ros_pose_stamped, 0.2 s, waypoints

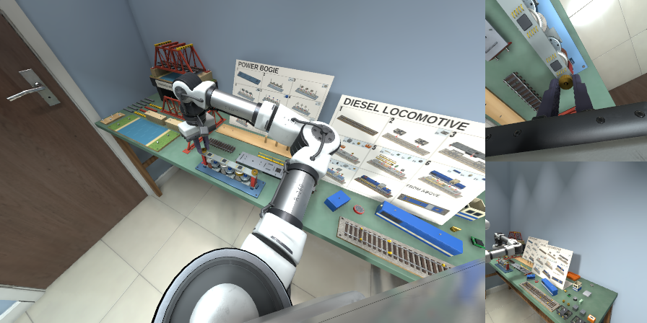R 719 20 101, 0 0 -100, -46 89 0, 21. Base. Camera 248 -19 512, 66 -16 -73, -23 -97 0
pose: {position: {x: 0.7191, y: 0.0200, z: 0.1011}, orientation: {x: -0.238, y: 0.971, z: -0.001, w: 0.000}}
gripper: {position: 0.0210}
base: {forward: 0.0000, left: 0.0000, turn_left: 0.000}

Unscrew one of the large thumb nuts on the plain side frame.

pose: {position: {x: 0.7190, y: 0.0198, z: 0.1020}, orientation: {x: -0.236, y: 0.972, z: -0.002, w: 0.000}}
gripper: {position: 0.0360}
